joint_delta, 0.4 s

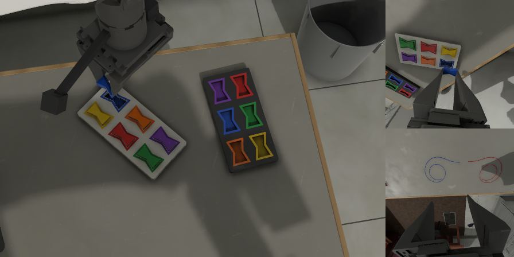R joints 1 22 77 78 92 4, 399 -297 127, 6 -4 -100, 4 100 -4, 75. L joints -19 5 115 60 89 9, 293 366 54, 0 -2 -100, -47 88 -2, 29. Camera 273 48 789, 14 28 -95, 94 -34 4

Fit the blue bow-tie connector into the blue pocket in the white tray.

L518512509483504522490
